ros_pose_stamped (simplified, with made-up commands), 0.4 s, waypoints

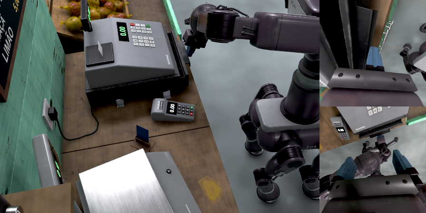R 644 -64 405, 0 -1 -100, 0 -100 1, 94. L 568 -112 41, 36 3 -93, -92 -12 -37, 0. Camera 671 1052 1007, 3 -66 -75, -100 4 -8
right_pose: {position: {x: 0.6437, y: -0.0639, z: 0.4046}, orientation: {x: 1.000, y: 0.000, z: 0.001, w: 0.003}}
right_gripper: {position: 0.0940}
left_pose: {position: {x: 0.5684, y: -0.1122, z: 0.0410}, orientation: {x: -0.737, y: 0.650, z: -0.128, w: 0.135}}
left_gripper: {position: 0.0000}

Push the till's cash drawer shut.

right_pose: {position: {x: 0.6438, y: -0.0642, z: 0.4042}, orientation: {x: 1.000, y: 0.000, z: 0.000, w: 0.000}}
left_pose: {position: {x: 0.5935, y: -0.1090, z: 0.0409}, orientation: {x: -0.737, y: 0.650, z: -0.129, w: 0.136}}
